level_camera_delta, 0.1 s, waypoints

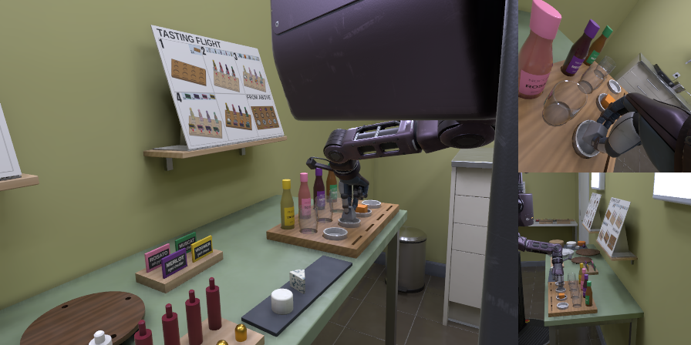R 230 259 852, 0 100 0, 57 0 82, 18, tips 13 22 104, 20 53 105, 5 53 105, -9 35 47, -18 35 43. Base. Camera 1178, -1 18 98, 100 4 0

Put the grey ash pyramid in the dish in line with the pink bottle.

R500503500500500505486t501512497i499493498m500494498r501499501l501499500 B500501500
